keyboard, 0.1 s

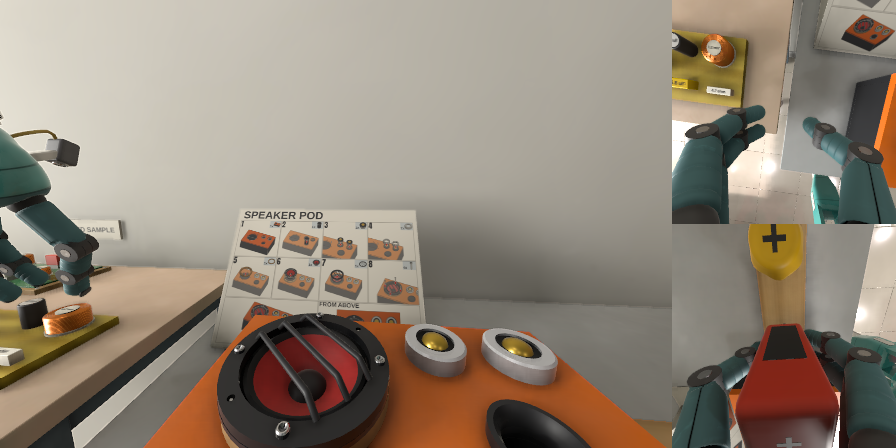R 339 136 148, 0 100 0, -9 0 -100, 35, tips 0 -26 145, 12 27 147, -12 27 146. L -297 92 218, -3 95 30, 100 4 -1, 40, tips 0 29 146, 12 -28 147, -12 -28 147. Base. Camera 292, 0 15 99, 100 0 0

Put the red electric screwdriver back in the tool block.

R> f2 x15
